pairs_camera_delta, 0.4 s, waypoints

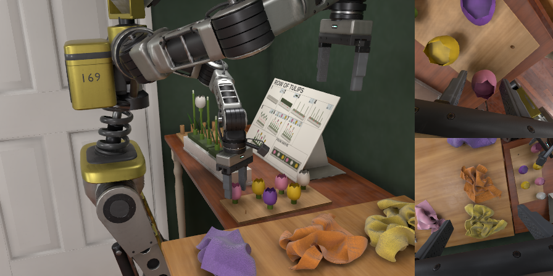R 271 -120 840, -4 96 28, -29 -28 91, 110. L 80 148 1151, 4 95 31, -64 26 -72, 56. Base. Camera 546, -4 -95 -31

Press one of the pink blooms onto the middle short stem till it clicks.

R: position x=+0 y=+0 z=+0 | L: position x=+0 y=+11 z=+4 rotation rx=-0.1 ry=+0.0 rz=-0.1 | base forward=+0 left=+0 turn_left=+0.0
